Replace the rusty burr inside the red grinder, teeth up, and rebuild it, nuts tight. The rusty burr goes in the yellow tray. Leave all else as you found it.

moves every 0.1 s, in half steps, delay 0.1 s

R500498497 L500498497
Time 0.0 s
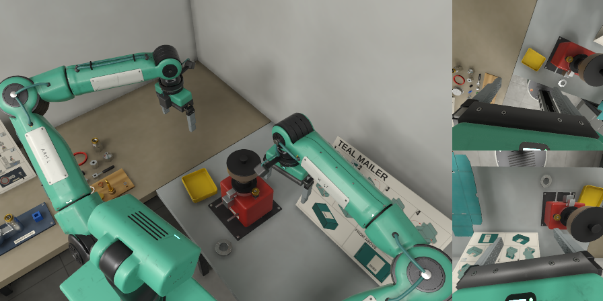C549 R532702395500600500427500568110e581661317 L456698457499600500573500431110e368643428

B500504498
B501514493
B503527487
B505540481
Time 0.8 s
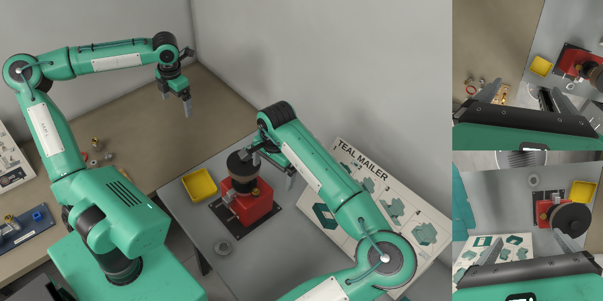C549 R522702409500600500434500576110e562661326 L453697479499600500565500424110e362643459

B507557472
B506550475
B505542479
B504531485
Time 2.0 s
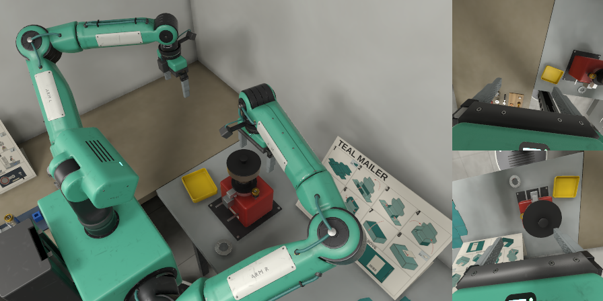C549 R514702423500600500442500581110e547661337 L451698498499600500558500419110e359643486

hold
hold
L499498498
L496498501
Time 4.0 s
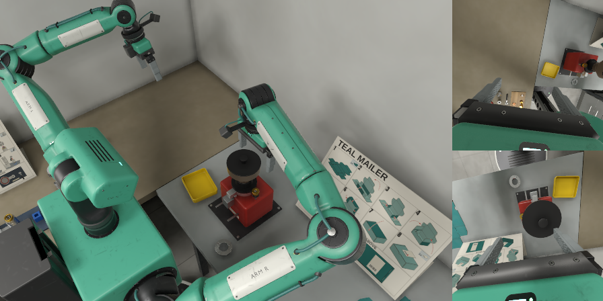C549 R514702423500600500442500581110e547661337 L430687505520598492554482418110e334655481

L461490501494508485500e463540497
L464492499494510485500e466542498
L469492498494512485500e471546501
L470494497495512484500e474550505
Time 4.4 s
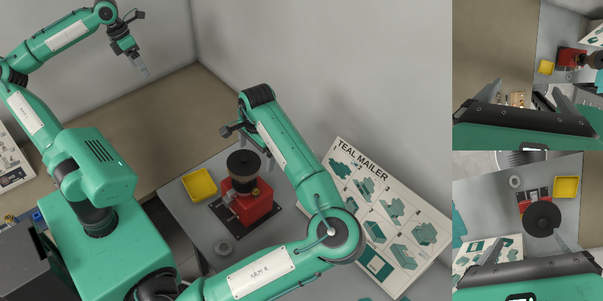C549 R514702423500600500442500581110e547661337 L422685506531594486546472416110e325664480

L474496495494514482500e476550505
L478496491494516482500e482554509
L483496490496518481500e488554511
L487496489497520482500e492554513
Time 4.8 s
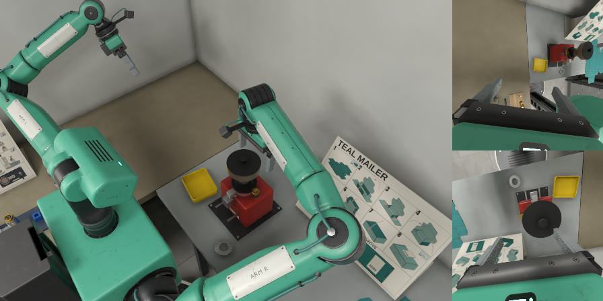C549 R514702423500600500442500581110e547661337 L417684505542588478532463413110e320676481

L491496487499522481500e497554517
L495496486499524481500e505552521
L500494483499524481500e509554523
L504492482500526480500e517552527
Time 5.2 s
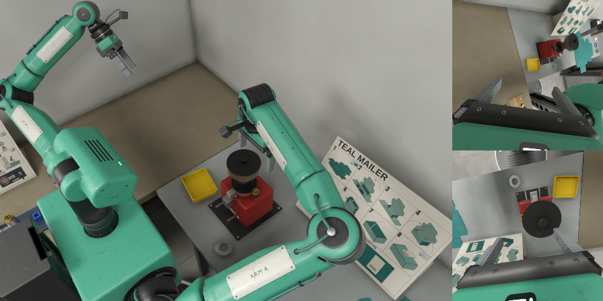C549 R514702423500600500442500581110e547661337 L416683503551580468508458410110e319690485

L509488481501528482500e524544529
L512488479503528483500e527540530
L514486475504528482500e531536532
L515482474507530482500e535530531
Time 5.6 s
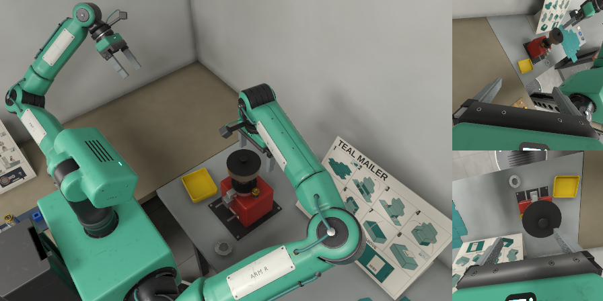C549 R514702423500600500442500581110e547661337 L418681499553573458483461410110e324699491

L517478473508530484500e538522532
L519482471508530487500
L524488472510528490500
Re500500503 L533500474510524497500e543504528
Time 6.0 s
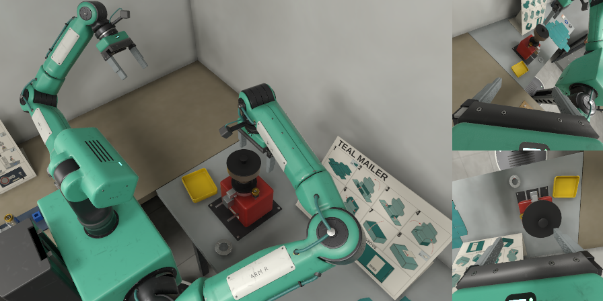C549 R514702423500600500442500581110e547661337 L422678494551571452462468413110e330702495

L541516475511518505500e545494524
L547528473514516509500e547488523
L548532475517514513500e547486523
L543532478515512514500e544480520
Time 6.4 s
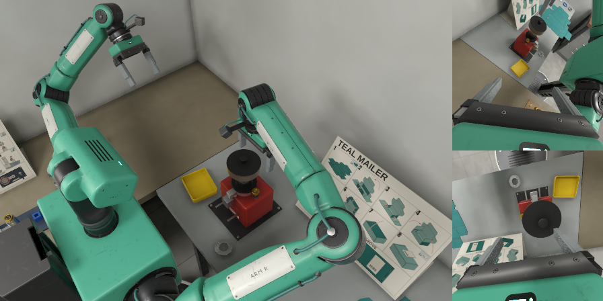C549 R514702423500600500442500581110e547661337 L432683489540579453451475417110e341701503

L538528477518510514500e539474516
L532524479519508513500e537470513
L527522480519508513500e535470511
L526522481519508513500e532470509
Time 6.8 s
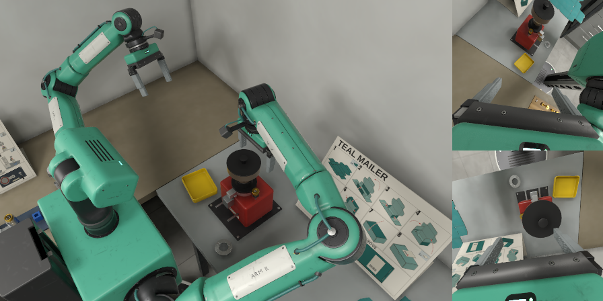C549 R514702423500600500442500581110e547661337 L440689485528588461447480417110e349695506

L523518483519508513500e529464506
L518516484519506513500e528464504
L513514488519504513500e523462501
L510512490518504511500e519462499
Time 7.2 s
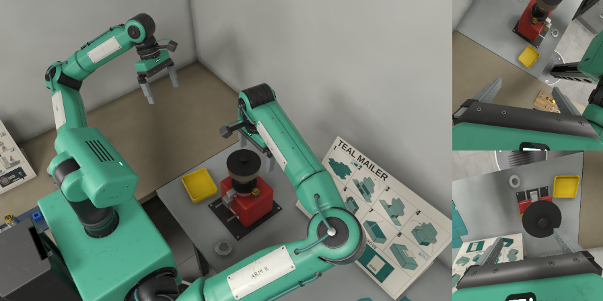C549 R514702423500600500442500581110e547661337 L444694483517595473445487418110e354687506

L507510492518504511500e516464498
L505510494517504510500e515466497
L505508496516502508500e514468495
L500506497514500509500e511470495
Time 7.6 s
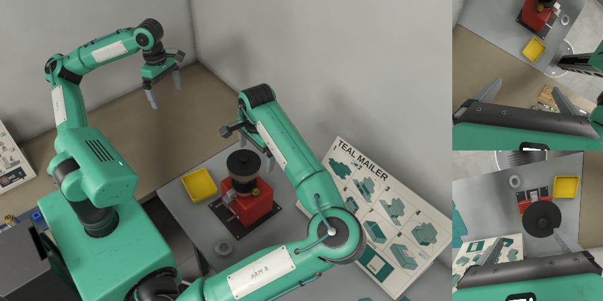C549 R514702423500600500442500581110e547661337 L445696482509599485443493418110e357680505

L499504498513500508500
L499502498512502506500e508474494
L499502498512502506500
L499500498511500505500e505478494
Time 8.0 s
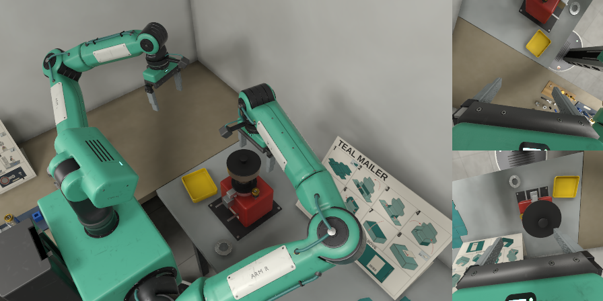C549 R514702423500600500442500581110e547661337 L445697483504600493443497418110e358676505

L497500500508500504500
L497500500505500504500e504484495
L499500498505500504500
hold
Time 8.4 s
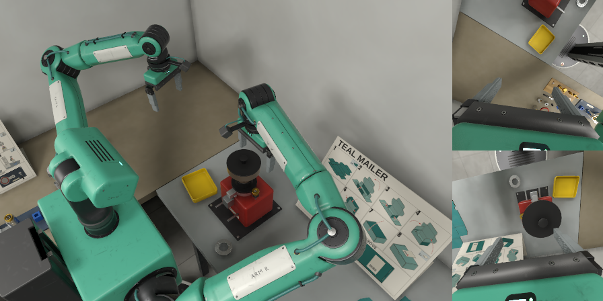C549 R514702423500600500442500581110e547661337 L445698483500600499443499418110e359671503

hold
L499498498
hold
hold
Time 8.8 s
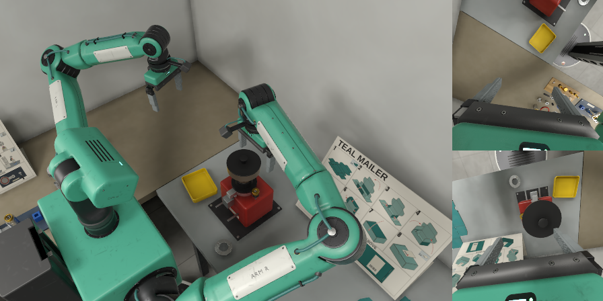C549 R514702423500600500442500581110e547661337 L445698484500600500443500418110e359671503

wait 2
L499498496
L498496494
hold
L498496494
hold
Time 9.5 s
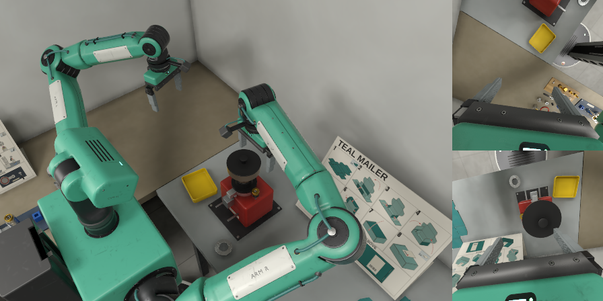C549 R514702423500600500442500581110e547661337 L445698483500600500443500418110e359671503

hold
R505500484500506500500 L511502487496500495500
R514504468500514500500 L523508473493500488500
R522512449500524500500 L538512457487500479500
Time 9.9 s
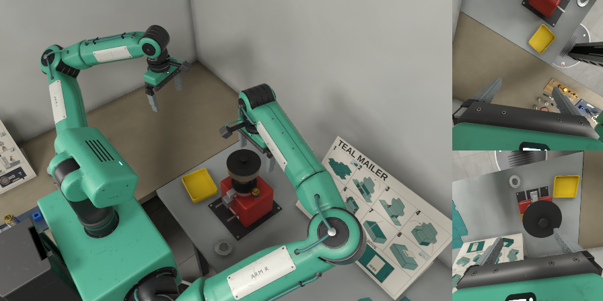C549 R515703421500600500444500583110e548661333 L446698482503600498443500418110e359672503

R530518436500532500460 L550516446482500476500e504508505
R532526432500536500460 L555518443480500473500e502508503
R532530432500536500460 L556520441480498470500
R530532436500536500460e512516432 L555518443480498470500
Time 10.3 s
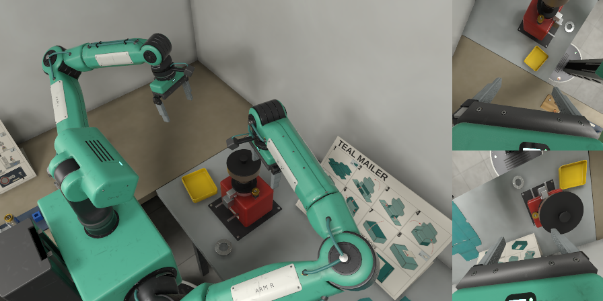C549 R520707410500600500462500593089e551663323 L456702472518597487443500418110e360673504

R530536436500538500461e509516431 L555518443479500468500
R530538436500536500500e508520432 L556518441479500468500
R530538436500536500500e504524435 L555518443480500470500
R530538436500536500500e501526434 L556516441480500470500
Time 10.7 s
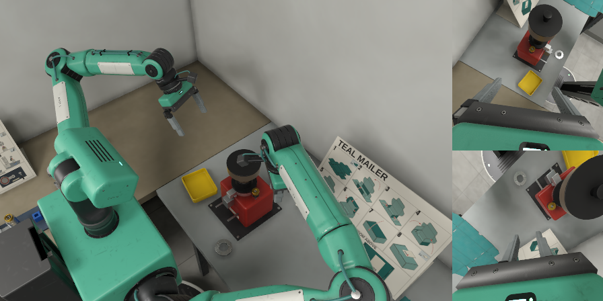C549 R528716395500600500492500600031e553668303 L469707459542586472444500417110e361677506

R530538436500536500500e500526436 L555516440480500470500
R528538437500536500500 L555516443480500470500
R528536440500534500500 L553516444480500470500
R522526452499526498500 L551516445480500470500
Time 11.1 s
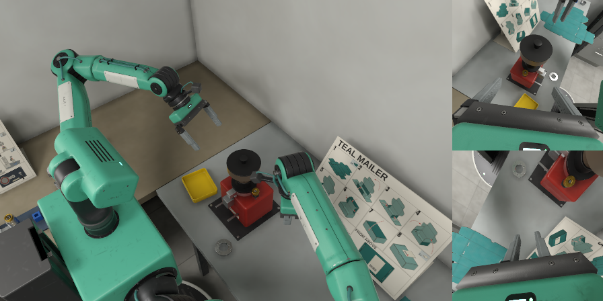C549 R535725382500600501520499598031e553674288 L482711447559570461444500417110e366680508

R514516468499526498500 L549514449480500470500e538510507
R507506482500556500500 L538512457483500477500e532500506
R501500494500582500500e494486495 L525506469488500484500
R497498500500562500500 L513502483
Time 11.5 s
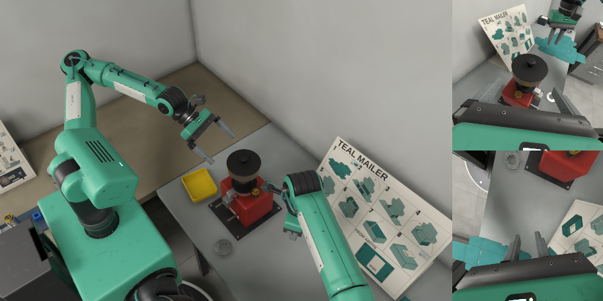C549 R538728376500600500552500585031e551675283 L491713437571553453445500417110e372680509

R497498500
hold
R499498498500500500500
hold
hold
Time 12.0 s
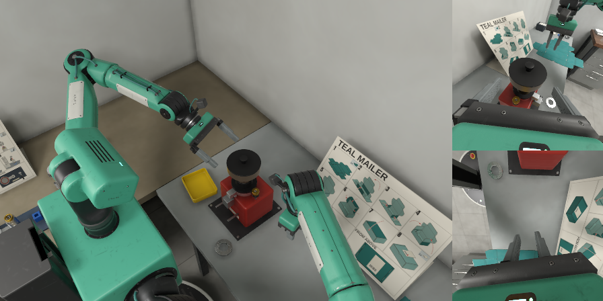C549 R538728376500600500567500574031e551674283 L492714436572550452445500417110e373680509

hold
R496498498 L497500500
L497500502
hold
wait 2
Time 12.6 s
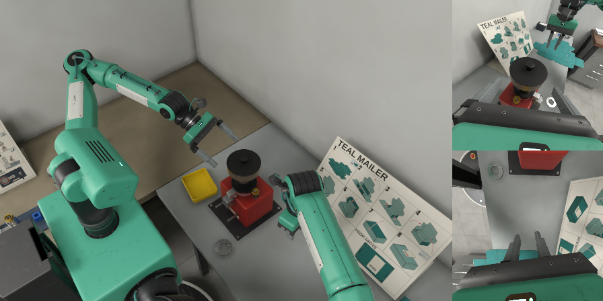C549 R538728376500600500567500574031e551674283 L492714437572550452445500417110e372681509

R499498498500546500500 L518512484
R499498498500592500500e495484504 L536524471500502497500
R499498498500610500500 L545528467
R499498498500612500500 L545528467
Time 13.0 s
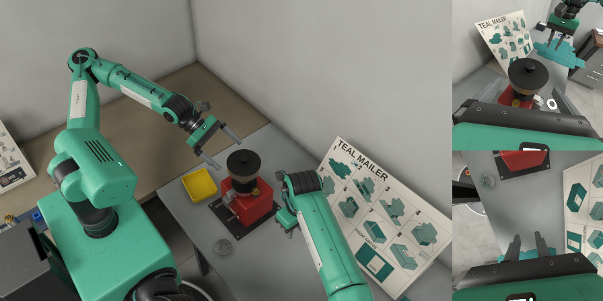C549 R538728376500600500592500539031e550672283 L497717433572550452444501417110e382678510

R496498498499612498500e492480503 L542528466
R499498498499610498500 L539524469e568486492
R497498500500612500500 L525516479
R497498500500604500500e494482502 L510506490
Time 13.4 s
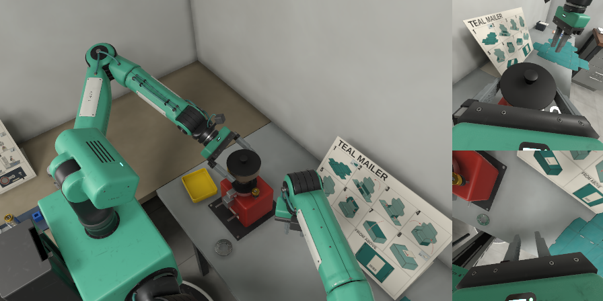C549 R538728376500600500591500458031e548668283 L507723427572550451444501417110e396675508

R497498500500564500500
R497498500502522499500
hold
R499498498499500498500 L499500498500500500489
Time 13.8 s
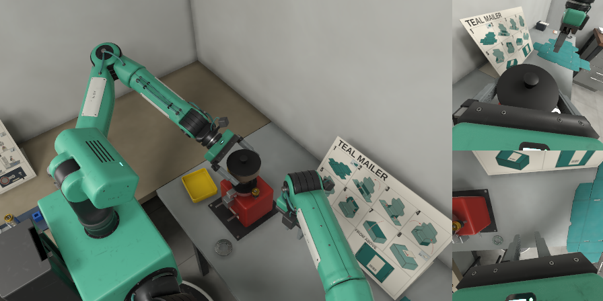C549 R538728376500600501567500426031e548666283 L507724426572550452444501417110e396675508

hold
hold
hold
R496498501500502500500 L496496498
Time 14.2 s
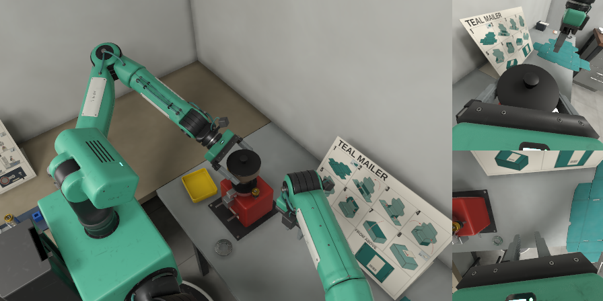C549 R538728376500600500567500426031e548666283 L508724426572550452444501417103e397675508

R491500512500510500500 L496486498
R485502523500518500500 L497472500
R478504534500528500500 L494458509
R472506543500534500500 L489454523
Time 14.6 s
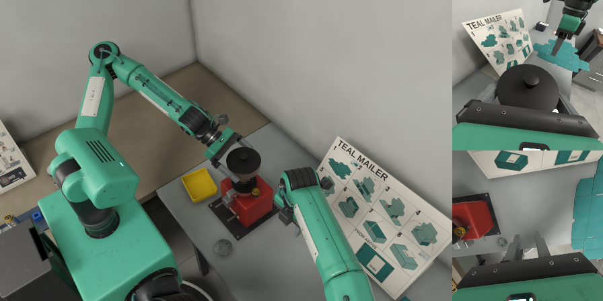C549 R535728380500600500557500418031e548664289 L507719427572550452444501417103e394673508

R470506547500536500500e501474559 L481468549
R470504547500538500500e498472558 L474490573
R470504547502538499500e497476557 L469516587
R473506547502538499500e495480558 L469534590
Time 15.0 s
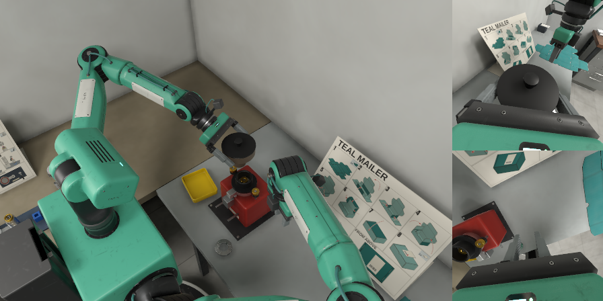C549 R530730389500600500535500406031e548659298 L503715439572550452444501417103e385678510

R473506545500536500500 L473546585500500500500
R473504545500536500500 L474554579
R473504545500538500500 L477562574
R473506545500538500500 L478568568e463542497
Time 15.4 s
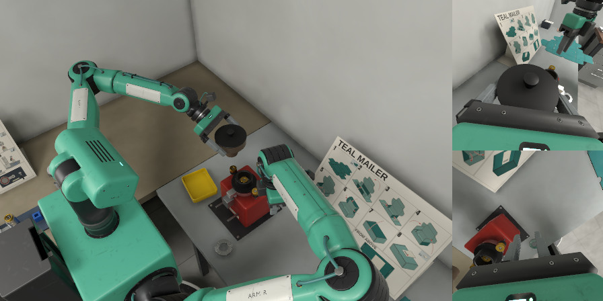C549 R523731401500600499504499400031e546654314 L497728459572550451444500417103e368696511

R472506543502536499500 L481576561e470536497
R472506543502536499500 L482582553e483536497
R473506545500536500500 L486588542
R475506543501536502500 L489592533
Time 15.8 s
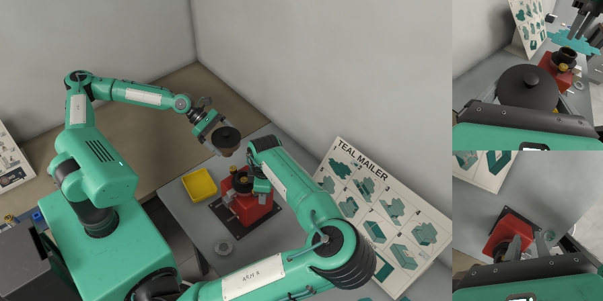C549 R518733410500600500480500402031e543651323 L493744471572549451444500417103e363702511

R479508535503532500500 L493590520
R483508525502524499500 L496582508
R490504510500512500500 L499560498e517520503
L500538497
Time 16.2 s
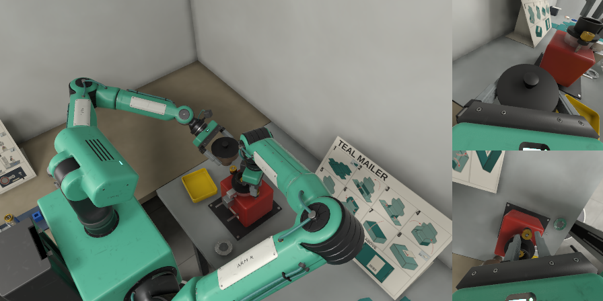C549 R514735417500600500460500408031e540648333 L492763475572549451444500417103e363710511

R500498497 L500522497
L499518496
hold
L499506498
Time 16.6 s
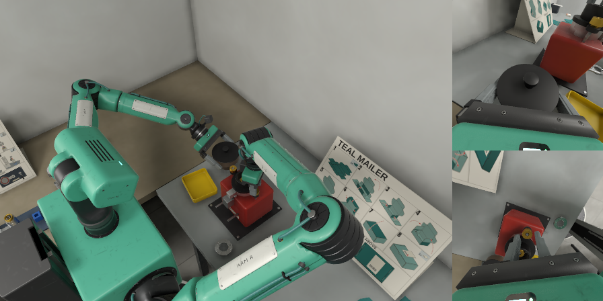C549 R513735418500600500459500409031e540648334 L492767475572549452444501417103e364712511

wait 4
R500498497
hold
hold
hold
R502514499500518500500 L499502498
R502528499500534500500 L499500498
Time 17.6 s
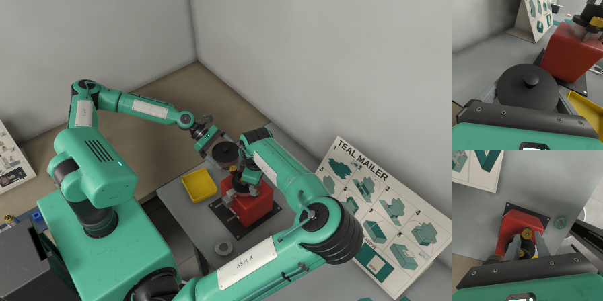C549 R514735417500600500459500409031e540649334 L492767475572549451444501417103e364712511

R499524498500538500500
R499510498502536499500
R499500496502522499500
R499498496500508500500
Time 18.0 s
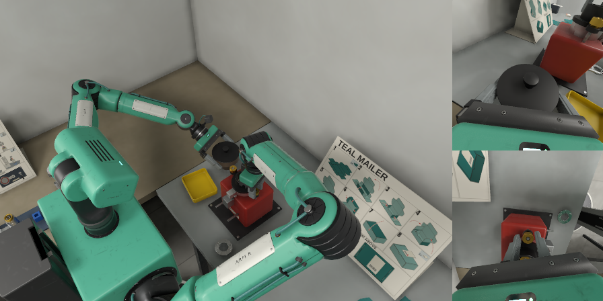C549 R514739418500600500437500422031e539648336 L492767475572549451444501417103e364712511

hold
R499500498500500500469 L498500497501500502510
hold
L500498497
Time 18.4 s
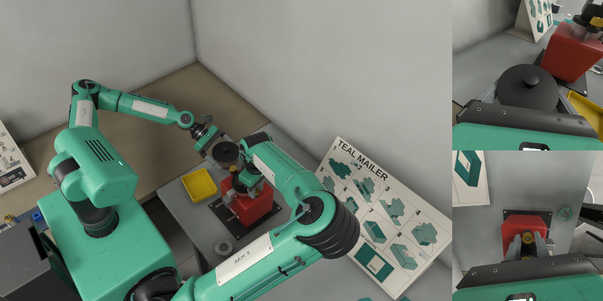C549 R514739418500600500434500425023e538647336 L492768475572549452444501417110e364712511

hold
R500498497500492500500 L499496498
R500498497500456500500 L489490505
R500498497500416500500e520530497 L477482512
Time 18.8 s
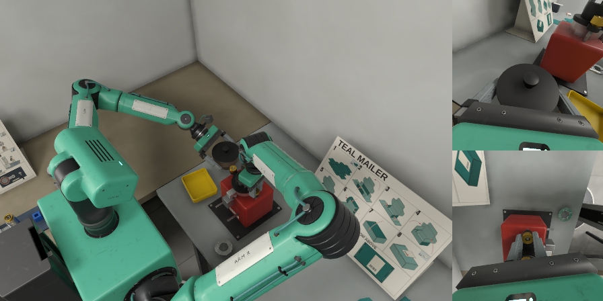C549 R514739418500600500436500423022e538647336 L492768475572550452444501417110e364712511

R499498498501398502500 L461470521
R499498498501396502500 L451462531
R499498498501396502500 L454466529502504503500
R499498498501394502500e522534499 L466472518506510508500
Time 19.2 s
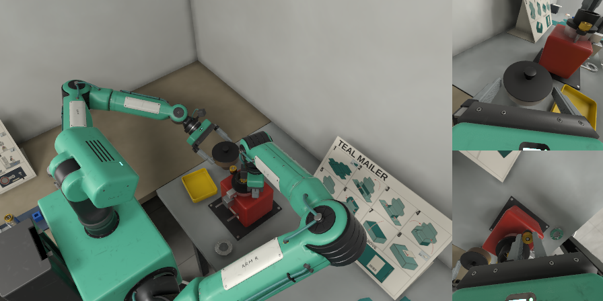C549 R514739418500600500510500400021e545657334 L483761481572550452444501417110e353710508

R499498498501394502500 L482474506511516515500
R500498497500396500500 L492472499514522519500
R500498497500396500500e510522503 L496472495518524521500e539476513
R500498497501394502500e514532499 L496472495520522520460e544472512
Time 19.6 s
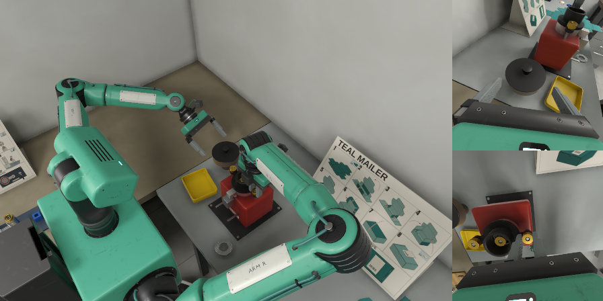C549 R514739418500600500571500429021e548662334 L480757482561560448435500424110e354708508

R500498497501394502500 L498472494521522519460
R500498497501394502500 L498472494521524519460
R499498498501396502500 L499470496523522518460
R500498497501394502500e510526503 L499470496522522516474
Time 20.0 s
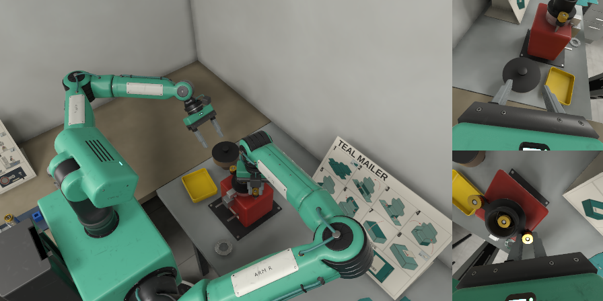C549 R514739418500600500599500511021e552670334 L479750482539577450421501438047e365701511

R500498497501394502500 L501470494522522516500
R500498497501394502500 L502472496523524515500
R500498497501394502500 L504470495524524512500
R500498497500394500500e507522502 L502470496525522511500
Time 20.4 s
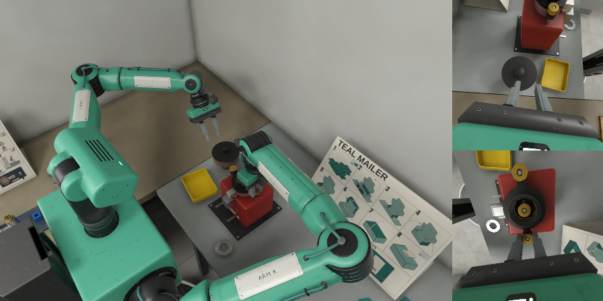C549 R514739418500600500562500579021e554676334 L479744482522589459412500453031e376695513

R500498497500396500500 L500470497525522511500
R500498497500396500500 L502470496525524511500
R500498497500394500500e505522504 L503468498526524508500
R500498497500394500500 L504468499528522507500
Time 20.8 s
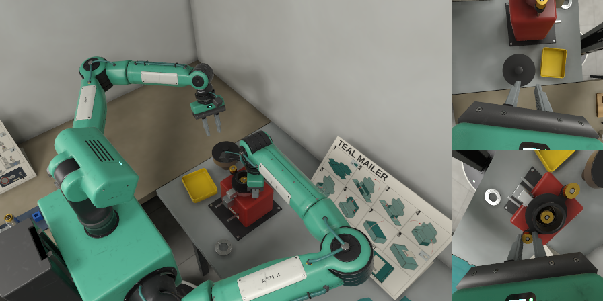C549 R514739418500600500488500599021e555680334 L480738482509596474405500469031e384688512

R500498497500394500500 L504468499528522507500e537462493
R499498498500394500500 L504468499526522505500
R499498498500394500500e504518505 L501472502525520504500
R499498498500394500500 L497476502520518503500
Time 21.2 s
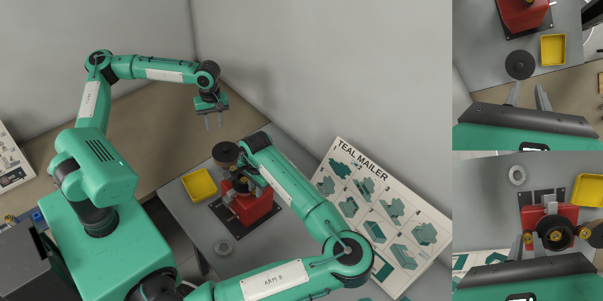C549 R514739418500600500421500561021e556684335 L481731483502600493401501485031e391681511

R499498498500394500500 L497486502511510502500
R499498498500400500510 L499494498
R499498498500438500500e500504503
hold
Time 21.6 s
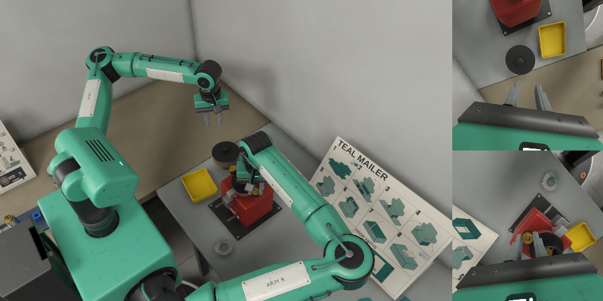C549 R514739418500600501400500498031e556688335 L481729483500600500400500492031e391679510

L499498498
R499498498500508500500 L499498498500508500500
R500498497500546500500 L499498498500544500500
R500498497500586500500 L499498498500582500500e504508502
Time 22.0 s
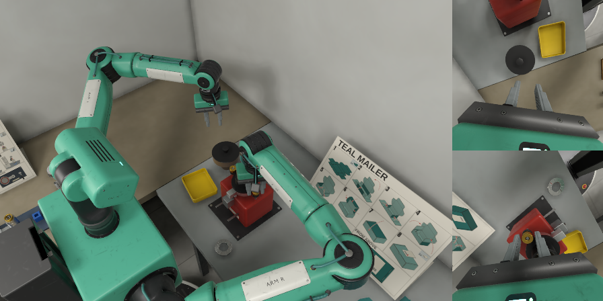C549 R514739418500600500400500495031e556687335 L480729483500600500400500498031e391680510

R499498498500606500500 L500498497502600499500
R498500497500610500500 L499498496502602499500
R498500497500610500500e496482498 L498498497503602500500e507510502
R500498497500610500500 L499498498501604502500
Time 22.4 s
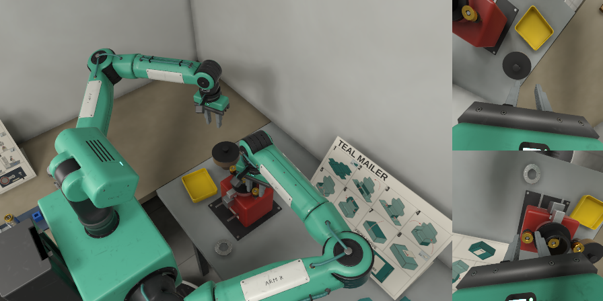C549 R514739418500600500419500559031e556684335 L480729483501600500419501558031e392682511

R500496497500610500500 L500498497501604502500e507510502
R500498497500612500500 L500498497500598500500
R499498498502612499500e493476500 L499498496500562500500
R498498497502612499500
